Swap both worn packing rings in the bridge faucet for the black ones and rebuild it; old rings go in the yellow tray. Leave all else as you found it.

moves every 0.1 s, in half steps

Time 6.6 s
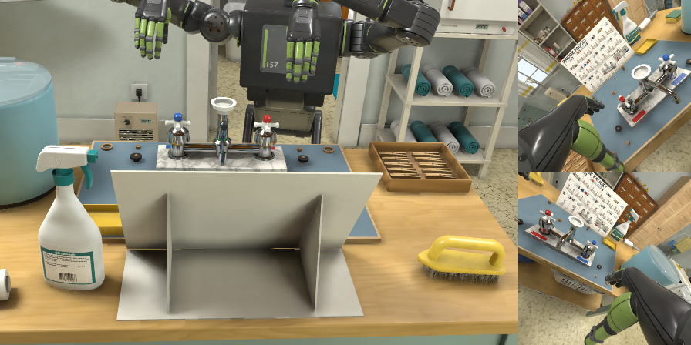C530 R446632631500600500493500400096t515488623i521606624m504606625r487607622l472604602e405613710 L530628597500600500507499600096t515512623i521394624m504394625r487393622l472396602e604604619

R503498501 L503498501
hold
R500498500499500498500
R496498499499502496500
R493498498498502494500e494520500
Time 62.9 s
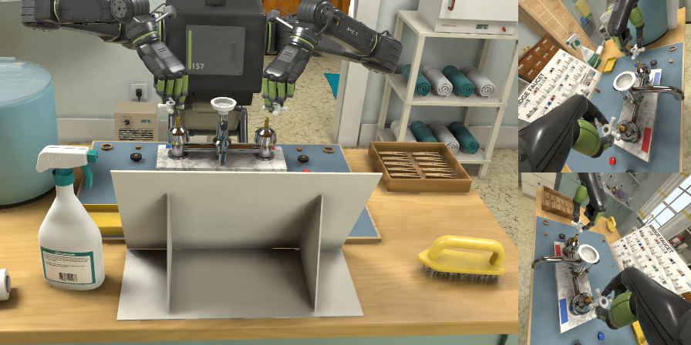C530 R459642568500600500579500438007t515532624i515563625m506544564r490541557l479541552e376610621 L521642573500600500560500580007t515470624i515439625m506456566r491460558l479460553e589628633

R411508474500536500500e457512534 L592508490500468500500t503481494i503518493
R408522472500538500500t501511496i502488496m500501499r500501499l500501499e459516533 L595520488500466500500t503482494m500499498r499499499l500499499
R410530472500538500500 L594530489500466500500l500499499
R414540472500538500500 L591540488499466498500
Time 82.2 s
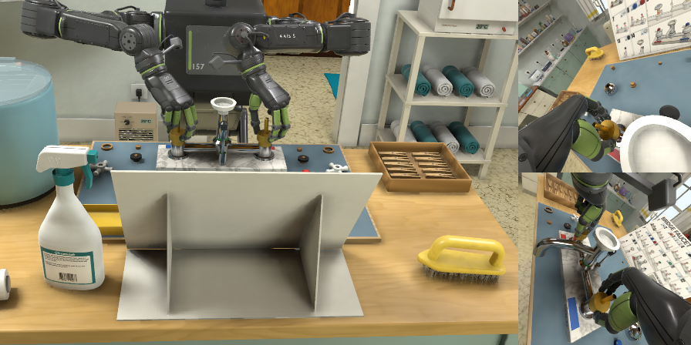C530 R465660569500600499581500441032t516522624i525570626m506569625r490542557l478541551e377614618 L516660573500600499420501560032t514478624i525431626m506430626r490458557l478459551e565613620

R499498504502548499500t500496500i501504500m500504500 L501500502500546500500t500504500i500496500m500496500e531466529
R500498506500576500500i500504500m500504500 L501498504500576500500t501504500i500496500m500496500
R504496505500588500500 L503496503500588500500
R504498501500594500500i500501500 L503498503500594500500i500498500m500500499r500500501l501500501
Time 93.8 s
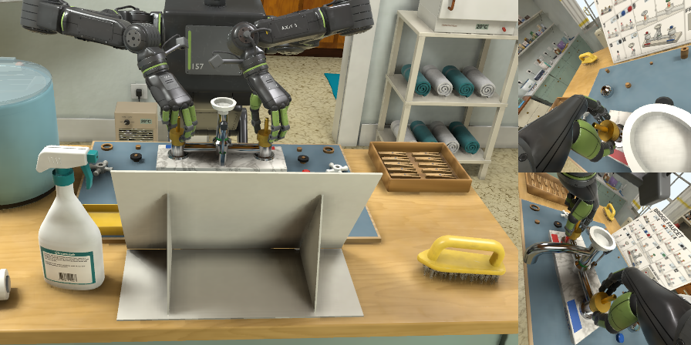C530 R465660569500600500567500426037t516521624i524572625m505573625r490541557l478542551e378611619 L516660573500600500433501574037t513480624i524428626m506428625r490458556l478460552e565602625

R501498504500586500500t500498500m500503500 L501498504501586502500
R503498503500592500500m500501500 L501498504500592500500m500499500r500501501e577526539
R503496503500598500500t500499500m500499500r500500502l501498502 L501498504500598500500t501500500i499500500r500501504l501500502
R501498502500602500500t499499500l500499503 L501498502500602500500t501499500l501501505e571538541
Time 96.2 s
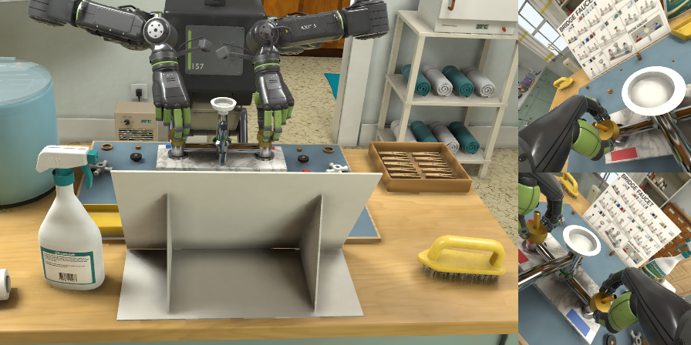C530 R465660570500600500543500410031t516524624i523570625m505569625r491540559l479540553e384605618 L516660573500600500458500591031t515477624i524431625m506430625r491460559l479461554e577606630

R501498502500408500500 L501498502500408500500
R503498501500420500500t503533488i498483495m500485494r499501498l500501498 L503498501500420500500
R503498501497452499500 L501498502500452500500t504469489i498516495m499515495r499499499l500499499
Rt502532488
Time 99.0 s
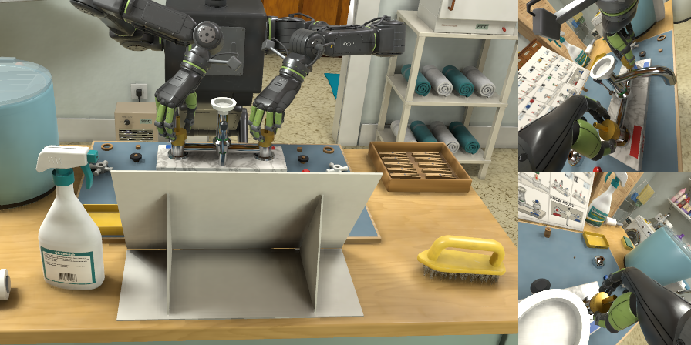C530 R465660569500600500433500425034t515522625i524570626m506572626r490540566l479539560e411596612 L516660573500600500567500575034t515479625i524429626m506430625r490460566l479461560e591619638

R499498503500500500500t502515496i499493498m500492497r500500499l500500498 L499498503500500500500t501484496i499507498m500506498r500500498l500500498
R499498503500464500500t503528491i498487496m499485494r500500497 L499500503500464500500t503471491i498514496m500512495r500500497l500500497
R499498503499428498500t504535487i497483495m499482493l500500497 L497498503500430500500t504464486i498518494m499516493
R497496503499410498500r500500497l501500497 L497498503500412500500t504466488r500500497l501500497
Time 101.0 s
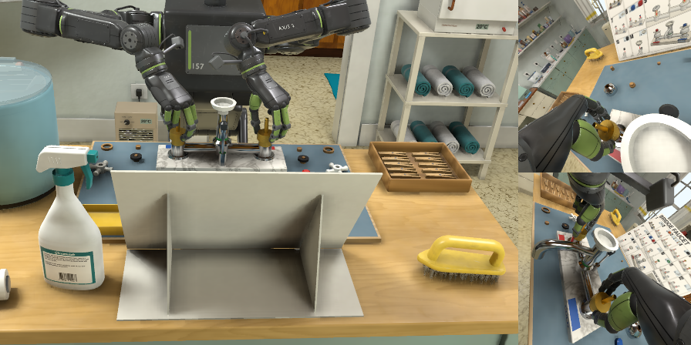C530 R465660569500600500575500434035t517522624i525571626m506572625r490542556l478541551e378613618 L516660573500600499424501566035t513479625i523429626m505429625r490458557l478459551e563602624

R501498502500574500500t499498500 L501498502503576501500t501503500i500495500m500496500
R503496503500588500500m500502500 L501498504501590502500i500496500
R503496503500594500500m500498500 L503498503498594501500t500502500i500500499r500500501l501500501
R503498503500600500500i500499500m500498500 L501498504498598501500t501500500i500501500m501500500r500500503l500499504
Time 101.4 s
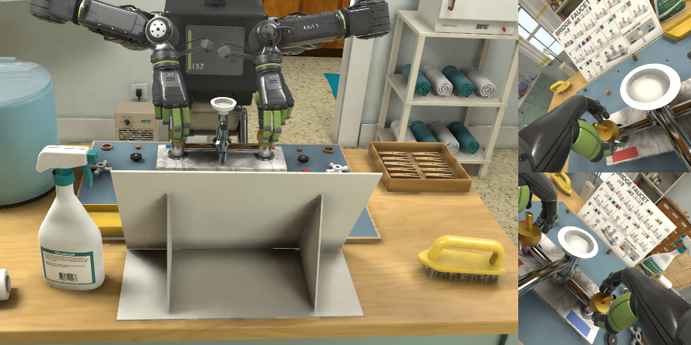C530 R465660569500600500520500402039t517520624i524573625m506574625r490542556l478541552e384604618 L516660573500600500481500598041t514482625i523426625m505426625r490459557l478460551e578606631

R503498501500604500500t499499500r500499502l501500502 L501498504500602500500i500501500r500501503l501501504
R501498502501602502500i499500500r500499506l501500503 L501498502500602500500t501499500r500501507l500501503
R501498502501594502500l501499503 L500496500498594501500l501502503e539540522
R499500503501584502500l501498503 L500496500499584503500t500499500l501501503
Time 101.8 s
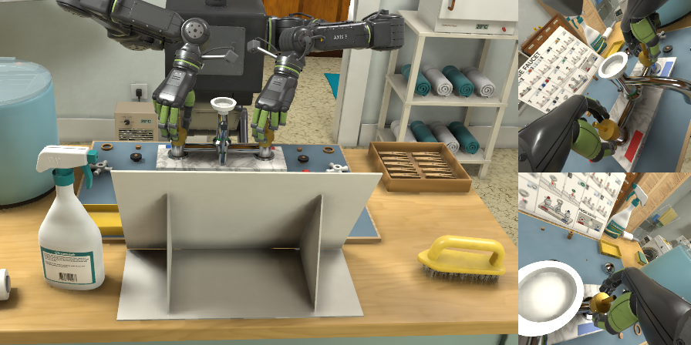C530 R465660569500600500450500413039t516519624i524573625m506573625r490540561l479540555e402597613 L516660573501600500550500586040t515481625i524426626m506426625r490460564l479461556e590615638

R499500503501552502500t499500500r500500502l501498503 L498496501499552503500r500500502l501501503
R499498503500520500500r500500502
R497498503r500500502l500500502 L497496503500504500500r500500501l500500502
R497498503500500500500r500500502
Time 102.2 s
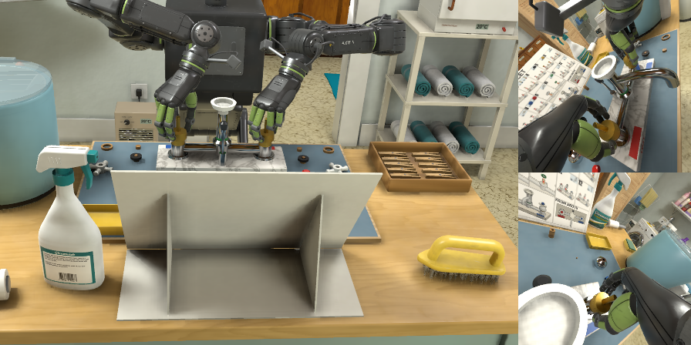C530 R465660569500600499437500422039t515519624i523573625m506573625r490540564l479538557e409596612 L516660573500600500564501577039t515481625i524426626m506426625r490460566l479462559e591618638

R499498503r500500502l500500501
Rt500505500i500496500m500495500r500500502l500501502 Lt500495500i500506500m500505500
R499498503500506500500 L500500500500506500500
R499498503500512500500t500505500i500496500 L498498501500512500500t500495500i500506500m500505500
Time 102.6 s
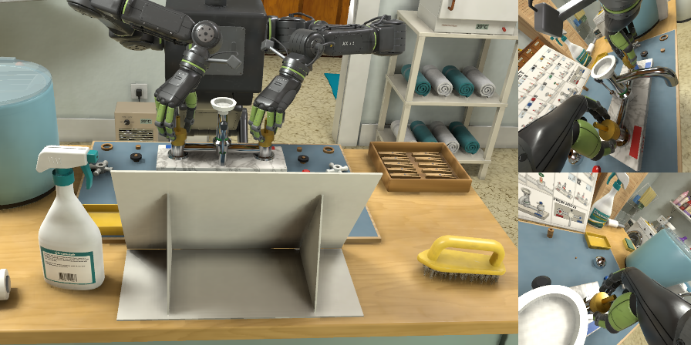C530 R465660569500600499435500424035t515521625i524571625m506571626r490540566l479539559e409596612 L516660573500600500566500575035t515479625i524429626m506430626r490460566l479461559e591619638

R499498503500512500500t500506499m500497499 L499498503500512500500t500493499i500503499m500502499
R499498503500502500500t502520495i499492498m500491497r500500498l500500498 L499498503500502500500t501479495i499509498m500508497r500500498l500499498
R499498503500468500500t504532489i498485496m499485494r500500497e475498508 L499500503500468500500t502467488i498515495m499514494r500500497l501500497
R499498503500432500500t505534487i498483495m499483493l501500497 L499498503500432500500t503464487i498517495m499516494e488462502
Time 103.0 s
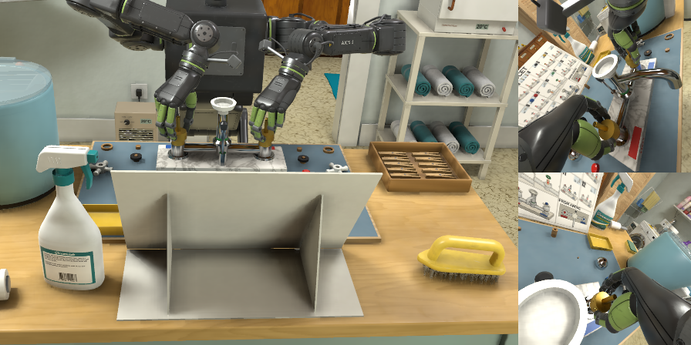C530 R465660569499600500439500421032t515524624i524570625m506571625r490540564l478539558e408596612 L516660573499600500561500579032t515477624i524430625m507430625r490460564l479461558e591618638

R498498501500412500500t504535487i498482495m499482493r500500497l501501497 L499498503500412500500t503464486i498519494m499518493r500500497l501499497
R498498501500406500500t504534488i498481495r500500497 L498498501500404500500t503466487r500500497l501500497e462466475
R500498500500402500500l500500498 L498498501502402499500
R500498500500400500500t503534487r500500497l500500498 L498498501500398500500i497518495r500500497l500500498
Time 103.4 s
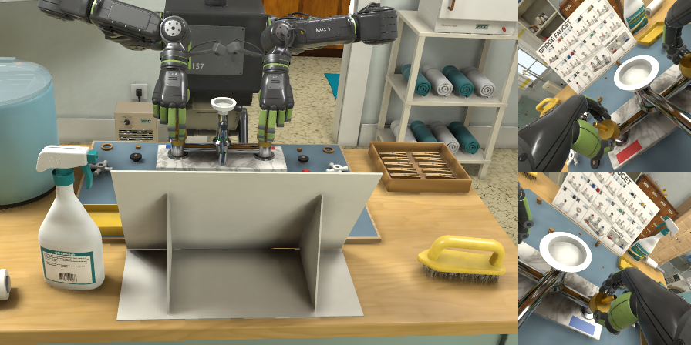C530 R465660570499600500512500401031t515524624i523570625m505569625r490540561l479540555e391601616 L516660573500600500489500599031t514476624i525431625m506430625r490460561l480461554e584610634

R499498503500398500500 L500498500500398500500t504467488i497517495m499517494l500500498e419462456
R501498502499404498500t503534488i498483495m501485495r500501497l500501498 L500498500500404500500
R501498502499410498500 L500498500500410500500t505468489i497515496m499516495r500499498l500499498
R501498502500428500500t502532488m501486495r500501498l500501498e481532500 L501500502500428500500t505470490i497514496m500514495e438488473
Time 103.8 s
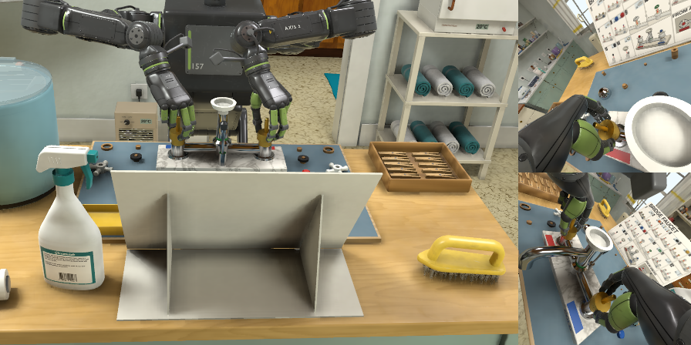C530 R465660570500600500572500431031t516524624i523570625m506569625r490541558l479541553e378611618 L515660573500600499428501570031t514476624i524431625m506430625r490460558l479460552e568604625

R503498501498462501500t502531489i499484495 L503500501502462499500t504471490r500499498
Rr499501499 Lt504472491i498513496l500499499
Rt502530490r499501499l500501499 L503500501501498502500m500513495r499499499
Ri498485496m499486495 Li498514496m500514495
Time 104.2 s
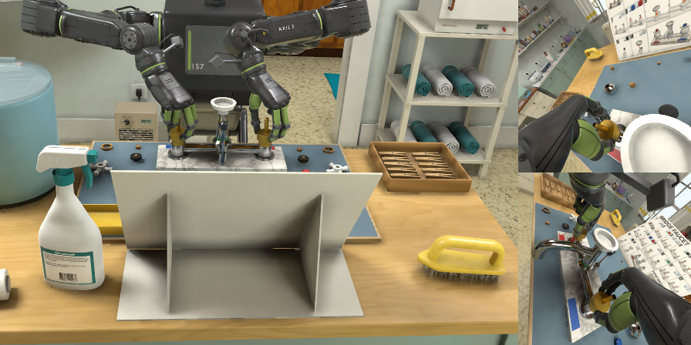C530 R465660569500600499579500438031t515524624i524570625m507569625r490542557l478542551e378613618 L516660573500600499421500562031t514477624i524431625m506430625r490459557l479459551e564603624

Lt505470490r499499499l500499500
R503498503500498500500t501517496i498492498m500492498 L501500502500498500500t503483496i499508498m500508498
R503498501500492500500t500502500i500499500m501499500 L501500502500492500500t500498500i500501500m500501500r501500500l500501500e489492499
R501498502500504500500t500498500i500502500m501502500l500499500 L501500502500506500500t500502500i500498500m500498500l500501500e502490506
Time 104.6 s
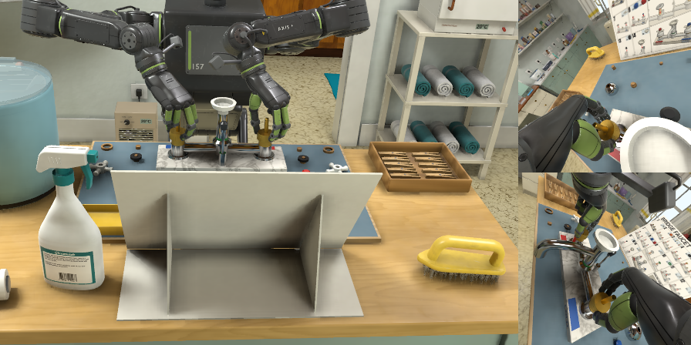C530 R465660569500600499580500440032t515522625i524570625m506570625r490542556l478542551e378613618 L516660573500600499420501560032t514478625i524431625m507430625r490458556l478458551e563603624

R501500502500542500500t500497500i501504500m500504500 L501500502500542500500t500504500i500496500m500496500e533498516
R501498504500574500500t500497500i500504500m500504500 L501498504500572500500i500496500m500496500
R503496503500586500500 L504496505500588500500t500503500
R503496503500592500500t500498500i499500500m500501500r500500502l501500501 L503498503500594500500i500499500m499500500r499501502l501500501e578524541
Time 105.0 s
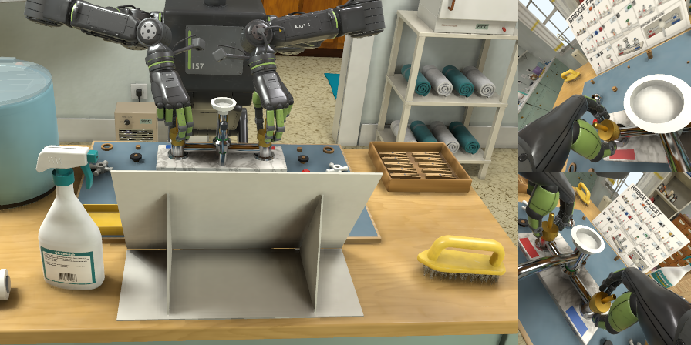C530 R465660570500600500547500412040t515519625i524574625m507574626r490542556l478541551e381606619 L516660573500600500454500589040t514481625i524427625m507426625r491458557l478459551e573604629

R503498501500598500500t500499500r501497503l501499503 L501498502500598500500t501500500m500501500r499501504l501501505
R500498500500604500500t500501500r500499506l501497504 L499496503501602502500
R500498500500602500500r500499504l501498505e596460478 L501496502501602502500t501498500r500501506l500501503
R501498502501596502500r500500503l500500503 L503498501498594501500l500500502
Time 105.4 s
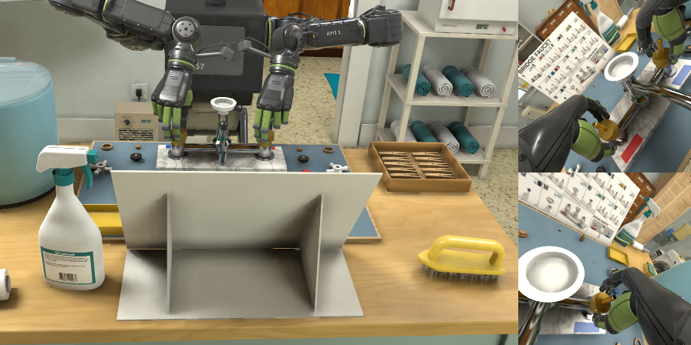C530 R465660569501600500467500406040t515519625i524574625m507574626r490540562l479539556e398597615 L516660573501600501534499594040t515481625i524427625m507426625r490460562l479460555e588612637

R501498502501588502500r500500502l500500503 L500496500498586501500r500500504l500500502
R499500503501556502500r500500502l500500503 L498496501499556503500r500500502
R497500503501522502500r500500502l500500502 Lr500500502l500500502
Rr500500502l501500502 Ll500500502
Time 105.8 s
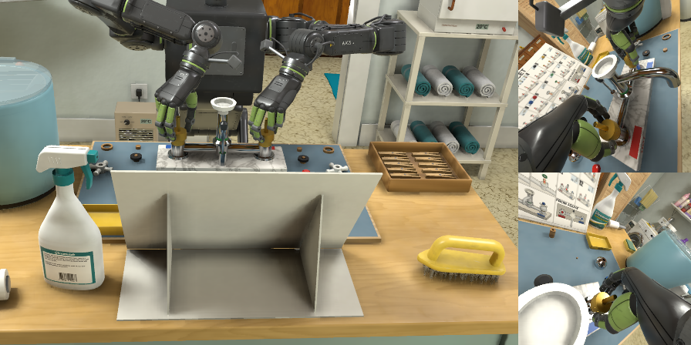C530 R465660569499600500437499422039t515520625i524574625m507574626r490540564l478539559e409595613 L516660573500600500563500578039t515480625i524427625m507426625r490460565l478460558e591618638

R497498503r500500502 L497498503500500500500
hold
hold
R500498500500506500500t500506500i500495500m500495500 L500498500500506500500t500495500i500505500m500505500l501501501
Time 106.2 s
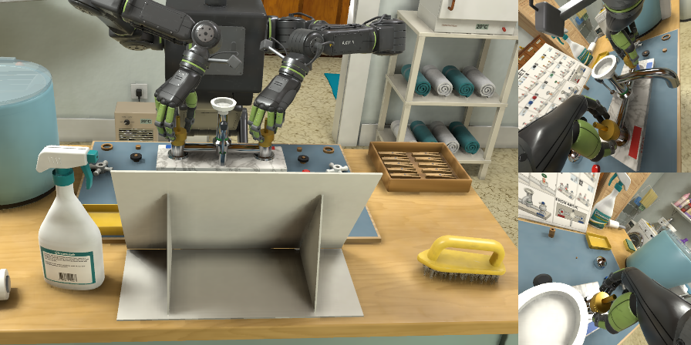C530 R465660569499600500437499423039t515520625i524573625m507574626r490540566l479539560e410595613 L516660573500600500564500577039t515480625i524427625m507427625r490460566l478460559e591618638

R498498501499512498500m500494500 L498498501500512500500t500494500
R499498503499512498500t500506500i500495500 L499498503500512500500i500505500m500505500e497498499
R499498503500502500500t501507498m500496498 L499498503500504500500t500493499m500503499
R499498503500470500500t502521494i499491498m499490496r500500498l500500498 L499498503500470500500t501480495i499509498m499509497r500499498l500500498
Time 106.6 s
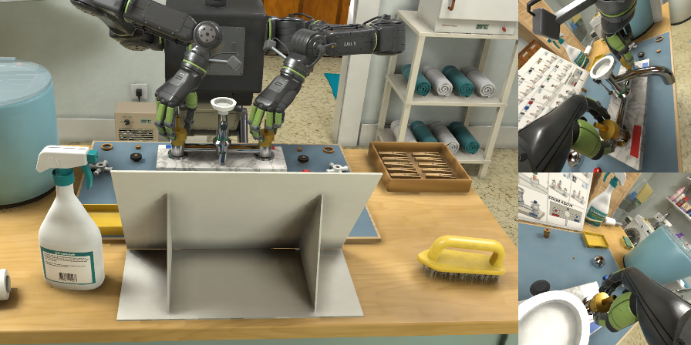C530 R465660569500600500435500424033t515523625i524570626m507572626r490540566l479539560e411595612 L516660573499600500566500575033t515478625i524429626m507430626r490460566l479461560e591618638

R499498503500434500500t504533488i498485495m499484493r500500497l500500497 L499498503500434500500t503468489i498516496m499515494r500500497
R497498503500414500500t504535487i498483495m499482494l501500497e424510518 L497498503500414500500t504465486i497518494m499516493l501500497
R496496501500408500500i498483495m500481493r500500497l501500497 L494498502500406500500t505465486i497520494m500518493r500500497l501499497
R496496501500404500500t502534487r500500497 L496498501500402500500t505465487r500500497
